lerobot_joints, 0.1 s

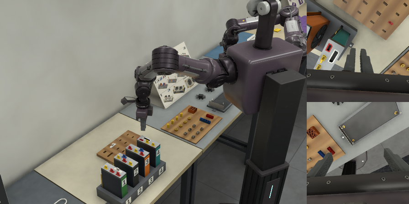R joints 111 36 -115 104 -74 14 156, 476 -158 238, 0 0 -100, 0 -100 0, 110. L joints 28 123 -58 128 -52 9 -17, 245 475 192, -1 0 -100, 84 -55 0, 10. Torso joints 846. Base. Camera -1051 1032 1221, 77 -36 -53, -42 -91 0
{"right_j1.pos": 111.5, "right_j2.pos": 35.9, "right_j3.pos": -115.1, "right_j4.pos": 103.6, "right_j5.pos": -74.2, "right_j6.pos": 13.9, "right_j7.pos": 155.8, "right_grip.pos": 100, "left_j1.pos": 27.6, "left_j2.pos": 123.3, "left_j3.pos": -58.3, "left_j4.pos": 127.6, "left_j5.pos": -52.4, "left_j6.pos": 8.8, "left_j7.pos": -16.6, "left_grip.pos": 9, "t1.pos": 846.1, "forward.pos": 0.0, "left.pos": 0.0, "turn_left.pos": 0.0}

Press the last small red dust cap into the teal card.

{"right_j1.pos": 111.5, "right_j2.pos": 36.0, "right_j3.pos": -115.1, "right_j4.pos": 103.8, "right_j5.pos": -74.2, "right_j6.pos": 13.9, "right_j7.pos": 155.9, "right_grip.pos": 100, "left_j1.pos": 24.9, "left_j2.pos": 112.1, "left_j3.pos": -52.9, "left_j4.pos": 121.9, "left_j5.pos": -57.7, "left_j6.pos": 4.1, "left_j7.pos": 0.3, "left_grip.pos": 9, "t1.pos": 846.1, "forward.pos": 0.0, "left.pos": 0.1, "turn_left.pos": 0.0}
